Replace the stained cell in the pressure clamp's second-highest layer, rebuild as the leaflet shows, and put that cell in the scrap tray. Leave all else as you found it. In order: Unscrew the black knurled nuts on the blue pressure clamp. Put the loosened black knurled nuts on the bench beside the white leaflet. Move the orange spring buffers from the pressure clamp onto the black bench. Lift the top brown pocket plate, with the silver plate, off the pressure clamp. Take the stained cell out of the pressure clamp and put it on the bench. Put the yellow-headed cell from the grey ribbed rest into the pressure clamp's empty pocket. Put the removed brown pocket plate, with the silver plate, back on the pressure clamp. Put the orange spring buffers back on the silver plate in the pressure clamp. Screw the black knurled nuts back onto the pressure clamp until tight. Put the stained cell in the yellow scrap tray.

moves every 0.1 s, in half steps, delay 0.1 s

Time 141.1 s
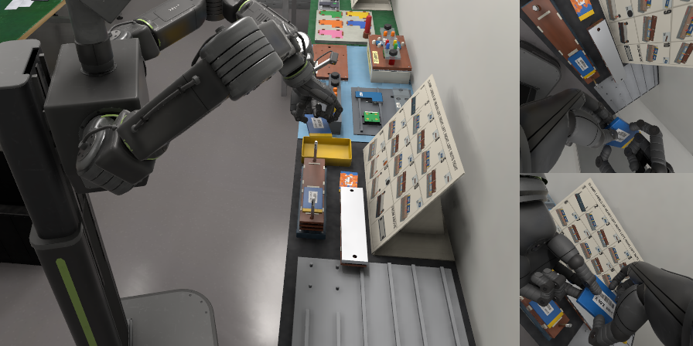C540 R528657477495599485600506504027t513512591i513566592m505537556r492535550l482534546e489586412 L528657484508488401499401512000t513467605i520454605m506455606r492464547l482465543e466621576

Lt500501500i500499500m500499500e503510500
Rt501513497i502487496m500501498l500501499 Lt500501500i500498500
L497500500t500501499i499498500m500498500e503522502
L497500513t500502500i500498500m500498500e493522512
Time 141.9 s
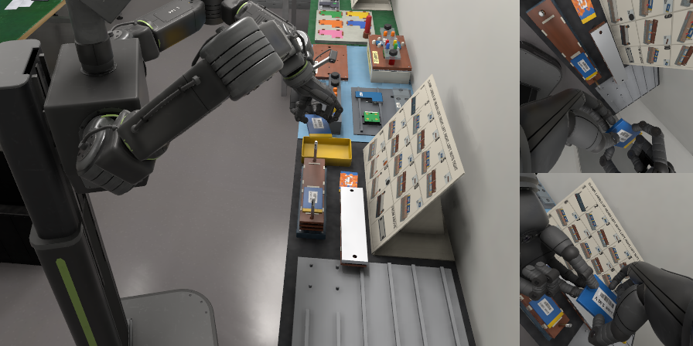C540 R528657477495599485600506504027t514512592i513566592m505538553r491536548l482535543e489586412 L528657487508488401499401512014t513474605i520447605m506447606r492464548l482465544e464626579

L510504600507510491500i500497500r500501506l501501503e468552531
L520504619515514484500
R498500499 L529504631519520479500
R499508504501502498500 L534504624524524476500r500500502l500500502
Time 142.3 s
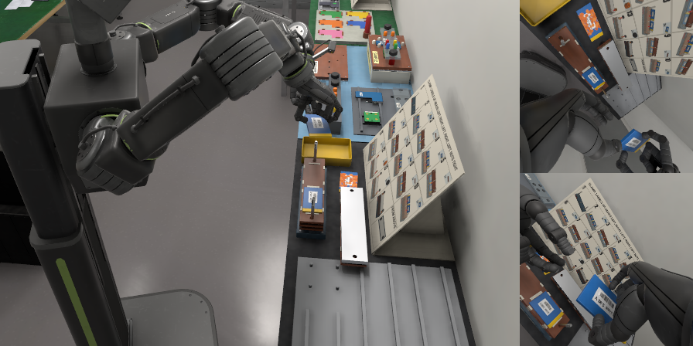C540 R528657477495599485600506504027t514512592i513566592m505538553r491537548l482535543e489586412 L529658502504491400496400509030t512482605i520440605m506439605r492466553l482467548e459633584

R500518513504504498500 L536506608527526473500
R503534525505504497500 L537508588528528471500e529484477
R504548537507506498500 L535510572529528470500
R507564549508508496500e524530560 L534510560529530470500
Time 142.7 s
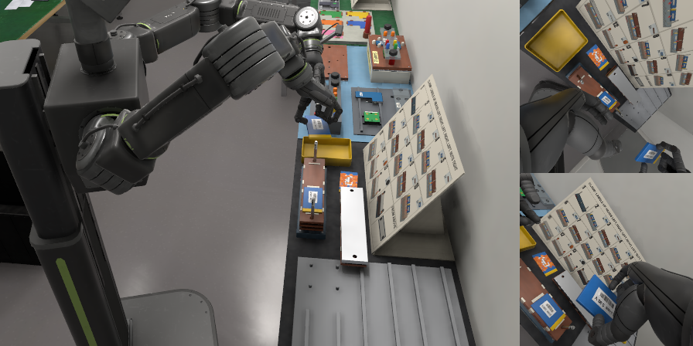C540 R528659479495599487600505503027t514512592i513566592m505538553r491537548l482535543e490587414 L534660520491505401483402497030t512482605i520440605m506439605r492466555l482467550e460633583

R508574557511510496500e526536570 L534510550529530470500
R508580563512510494500 L533512545531530468500
R507584565512510494500e535562569 L533512542531528468500
R507584565512510494500e537576563 L531514538531528468500m499500500e532482467
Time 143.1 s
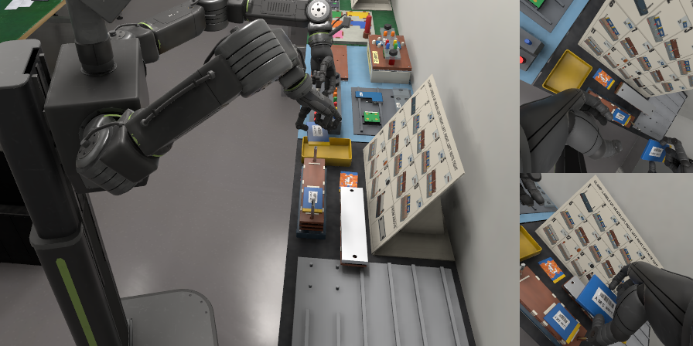C540 R530670487496600491600503498027t514512592i513566592m505538553r491537548l482535543e494592424 L539662530477522405466407486030t512482605i520440605m506439605r492466555l482467550e464630579

R507586565512510494500 L531514535531528468500e528484468
R507588559512510494500 L529518531531530468500e525486469
R505588555e525584556 L526520526531530468500
R504590549e527600542 L524524522531530468500
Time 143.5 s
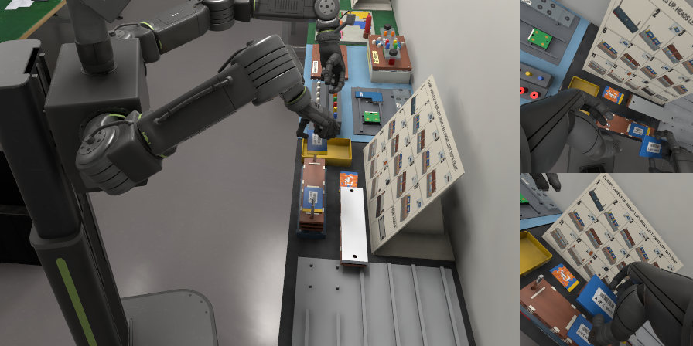C540 R531683498498600497600501493027t514512592i513566592m505538553r491537548l482535543e498602434 L544666536469541414448417479030t512482605i520440605m505439605r492466555l482467550e469628574

R503588544504502498500e529612531 L522526515529528470500
R502586532e525614523 L521532509529528470500
R501580524e519604515 L520534503529528470500
R499570514e513590506 L518538499531528468500
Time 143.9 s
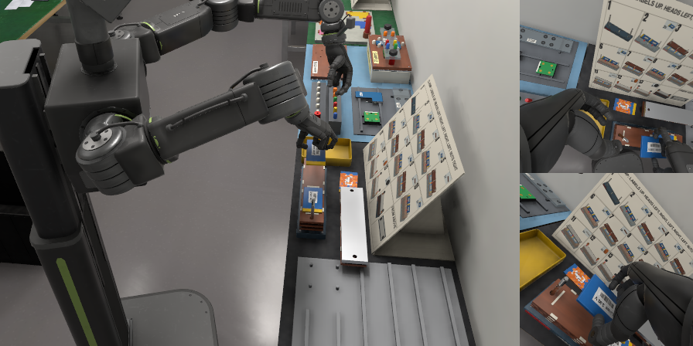C540 R532697506499600499600501491027t514512592i513566592m505538553r491537548l482535543e503618440 L548671540464559428432430477030t512482605i520440605m505439605r492466555l482467550e471627572

R499560507e510582500 L515540497531528468500
R499550502e507568498 L513542493529528470500
R498540499e505556494 L513542493528530468500
R500526497 L513542490528530468500
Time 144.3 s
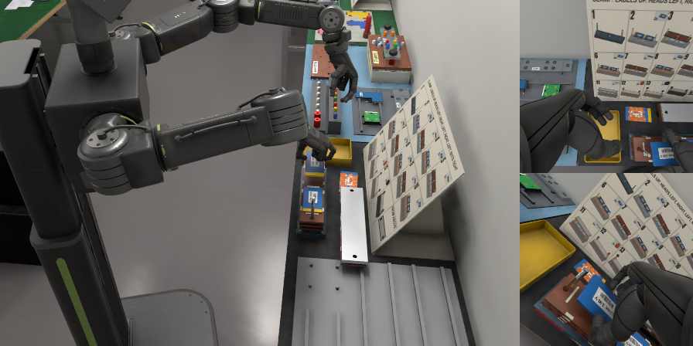C540 R533708508499600499600501491027t514512592i513566592m505538553r491537548l482535543e504631441 L551678541466575444418446478030t512482605i520440605m505439605r492466555l482467550e471628571

L513544490529530470500
L513546490529528470500
L513546490529528470500
R497498498 L512546492528528468500
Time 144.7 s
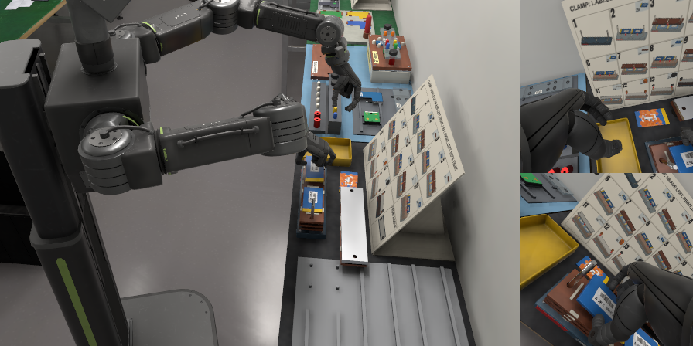C540 R533711508499600500600500491027t514512592i513566592m505538553r491537548l482535543e505635441 L554685540471588462408463485030t512482605i520440605m505439605r492466555l482467550e471629572

L512546492529528467500
L512544492529528467500
L510546490529528470500
L510544490528528471500
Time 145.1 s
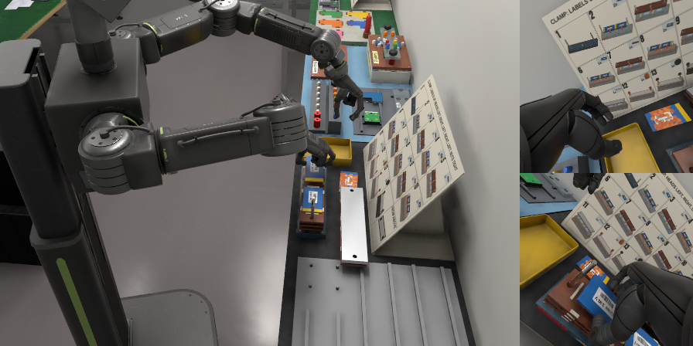C540 R533711508500600500600500491027t514512592i513566592m505538553r491537548l482535543e505635440 L556693540482596480402481496030t512482605i520440605m505439605r492466555l482467550e471631572

L509542489527526473500e505508494
L507534491522522476500
L503524493515516481500
Rt499513496r500500499 L501514496509510489500
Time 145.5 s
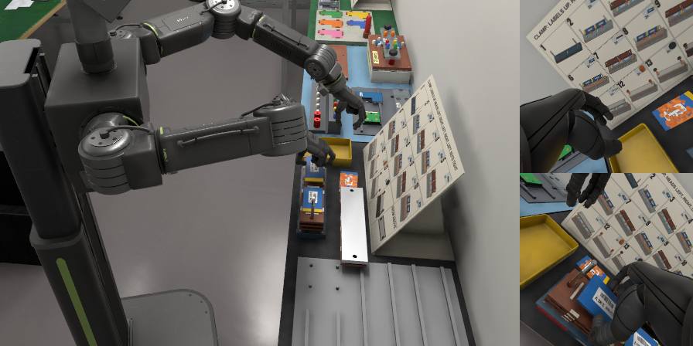C540 R533711508500600500600500491027t514512592i513566592m505538553r491537548l482535543e505635440 L559700539495600496400496508030t512482605i520440605m505439605r492466555l482467550e471632572

hold
hold
hold
hold
